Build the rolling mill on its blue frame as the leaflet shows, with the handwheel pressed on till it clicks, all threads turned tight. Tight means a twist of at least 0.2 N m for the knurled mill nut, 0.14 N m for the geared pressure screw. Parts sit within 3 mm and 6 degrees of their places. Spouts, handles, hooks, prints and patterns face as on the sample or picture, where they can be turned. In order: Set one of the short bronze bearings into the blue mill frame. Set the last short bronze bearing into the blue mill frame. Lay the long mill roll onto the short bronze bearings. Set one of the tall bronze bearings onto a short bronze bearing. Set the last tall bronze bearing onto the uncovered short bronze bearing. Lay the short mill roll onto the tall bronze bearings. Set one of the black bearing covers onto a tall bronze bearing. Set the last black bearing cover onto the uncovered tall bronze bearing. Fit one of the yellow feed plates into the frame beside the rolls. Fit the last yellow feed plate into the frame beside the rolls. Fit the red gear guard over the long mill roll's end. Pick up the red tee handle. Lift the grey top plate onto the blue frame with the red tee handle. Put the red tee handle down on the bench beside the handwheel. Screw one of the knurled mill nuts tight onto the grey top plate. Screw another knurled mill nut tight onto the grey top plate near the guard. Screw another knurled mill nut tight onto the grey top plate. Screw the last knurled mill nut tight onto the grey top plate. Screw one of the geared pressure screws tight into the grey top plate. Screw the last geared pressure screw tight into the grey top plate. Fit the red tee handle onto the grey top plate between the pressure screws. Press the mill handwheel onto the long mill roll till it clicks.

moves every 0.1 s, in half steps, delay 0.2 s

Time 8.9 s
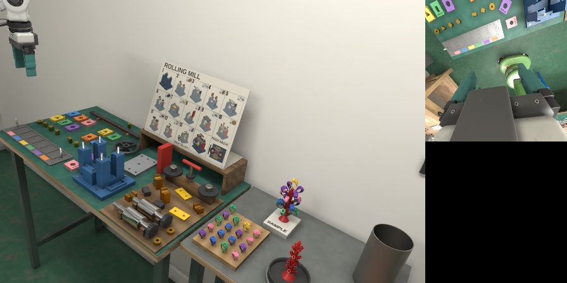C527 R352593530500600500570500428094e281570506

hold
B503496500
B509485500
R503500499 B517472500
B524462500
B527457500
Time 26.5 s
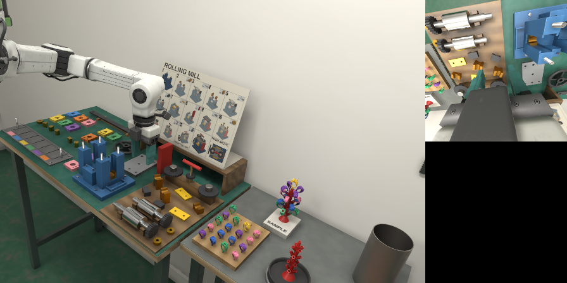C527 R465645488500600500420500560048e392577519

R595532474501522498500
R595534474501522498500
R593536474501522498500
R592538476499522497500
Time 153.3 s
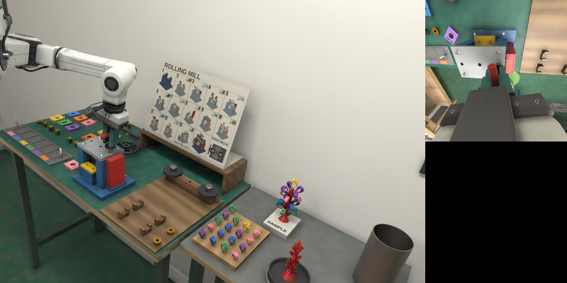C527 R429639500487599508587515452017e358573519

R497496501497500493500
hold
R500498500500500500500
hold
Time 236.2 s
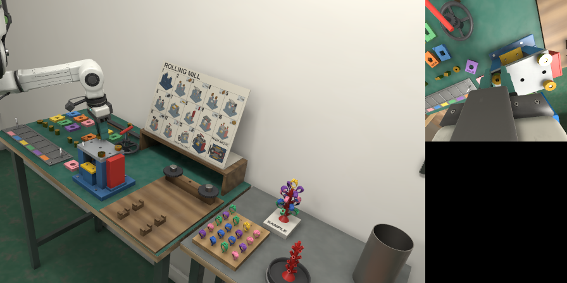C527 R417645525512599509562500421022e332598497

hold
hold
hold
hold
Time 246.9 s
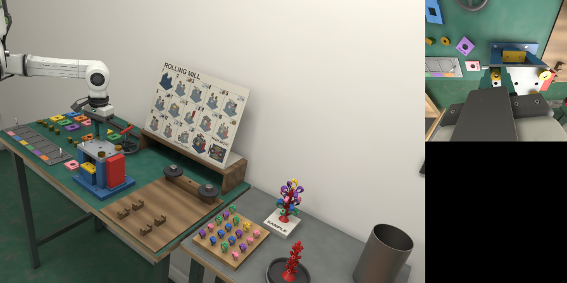C527 R415646523500600500585500447022e334581507

R500498500500614500500e504466512
R500498500500614500500
R500498500500612500500e505468510
R500498500500612500500
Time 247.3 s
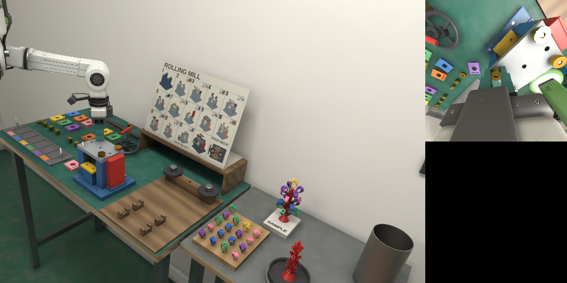C527 R415646523500600500517500402022e334574509

R500498500500614500500
R500498500500614500500
R499498502500614500500e498502499
R499498502500612500500
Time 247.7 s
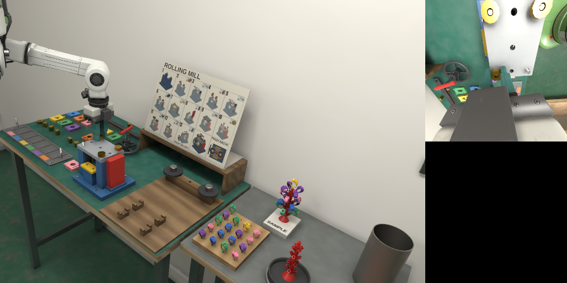C527 R415646523500600500431500428022e335568512

R499498502500612500500
R500498500500614500500e498502499
R500498500500606500511
R502498501500566500500
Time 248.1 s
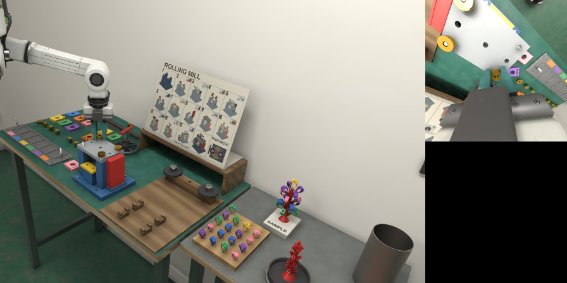C527 R414646523500600500400500493022e335567512

R501498503500524500500
R501498503500504500500
R498500499
hold
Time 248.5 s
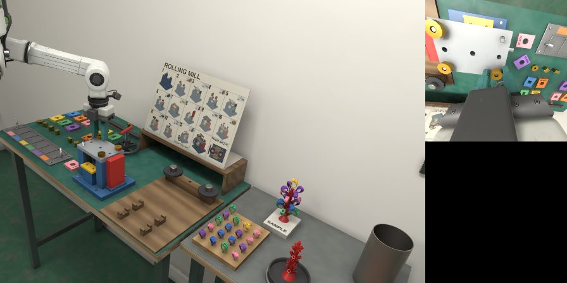C527 R415646523500600500405500532033e335567512

R500500500500492500500
R500500500500456500500
R500500500500418500500
R501500498500398500500
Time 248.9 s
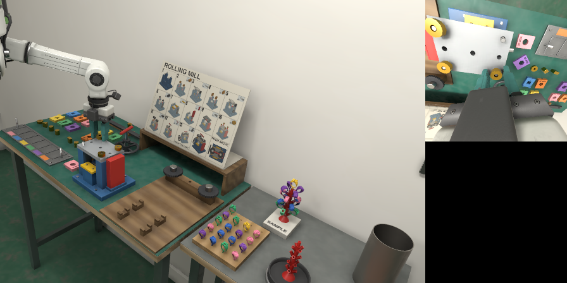C527 R415646523500600500402500520033e335569511

R501500498500394500500
R500498500500394500500
R498498499500394500500e496526491
R500500500500394500500
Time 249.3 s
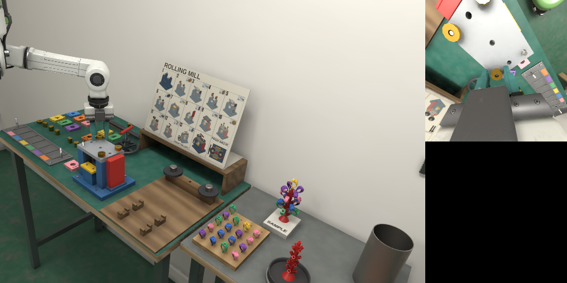C527 R415646523500600500411500455033e334573510

R500500500500394500500
R501500498500394500500
R501500498500394500500e500528488
R500500500500394500500
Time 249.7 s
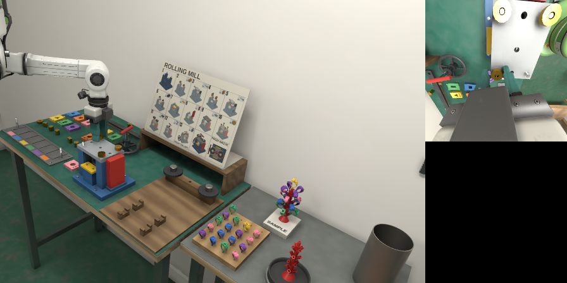C527 R415646523500600500479500402033e333582507

R500498500500394500500
R500500500500394500500
R500500500500394500500e504534486
R498500499500394500500
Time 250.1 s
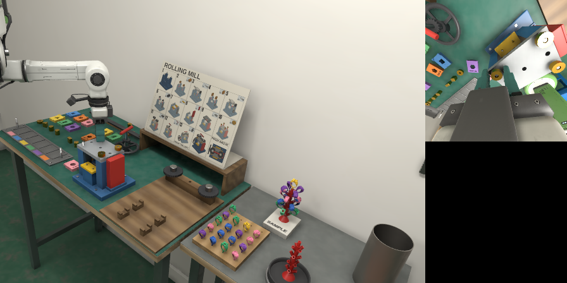C527 R415646523500600500554500416033e334589503

R498498499500394500500
R501500498500396500500e508532486
R501500498500396500500e502508497
R500498500500394500500e503504499
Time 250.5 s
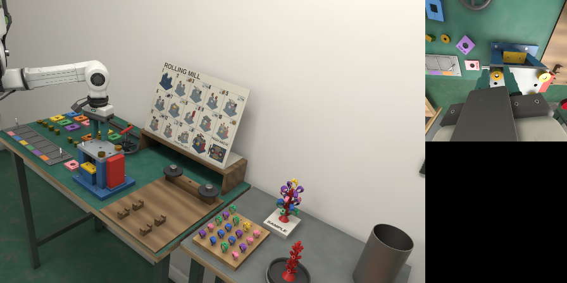C527 R414646523500600500595500469033e335596501

R500498500498394499500e501502498
R500500500498394499500e499496502
R500500500500394500500e500500500
R501500498500394500500e503502499
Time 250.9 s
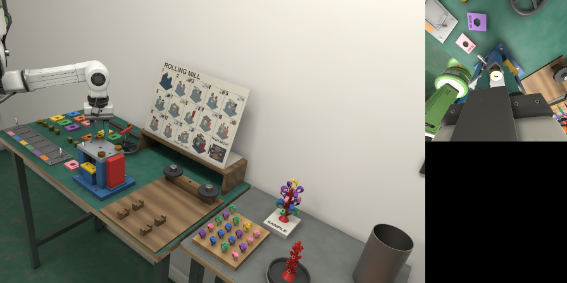C527 R415646523500600500589500545033e335597500

R501500498500400500500e501502498
R500500500500438500500
R500500500500478500500
R500498500500496500500
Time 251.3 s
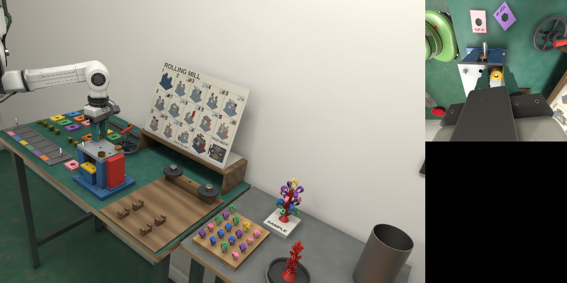C527 R415646523500600500536500593033e335597500

R500498500500500500467
hold
hold
hold
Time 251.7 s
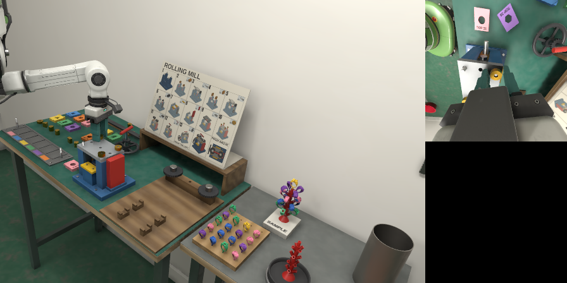C527 R415646523500600500532500595033e336598500

hold
hold
R500500500500508500500
R500500500500546500500
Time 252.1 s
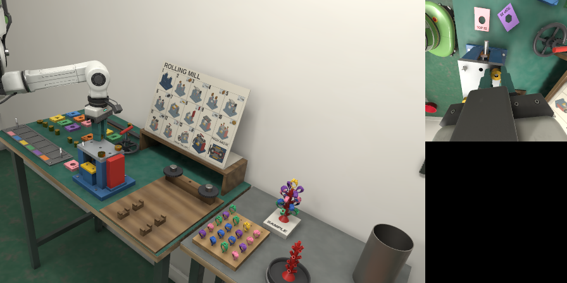C527 R415646523500600500532500595022e336598500

R500500500500588500500e491464518
R499500502500608500500
R499500502500612500500e493456519
R499500502500614500500
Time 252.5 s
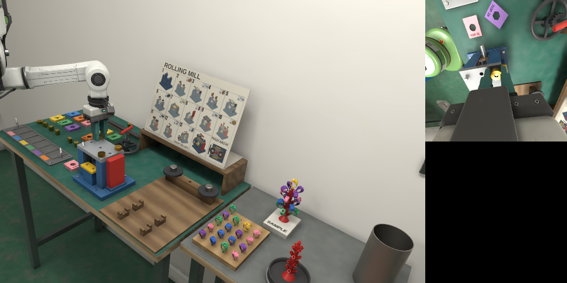C527 R415646523500600500576500565022e334592502

R500500500500614500500e496456519
R500500500501612498500
R500500500501612498500
R499500502500614500500e501462514
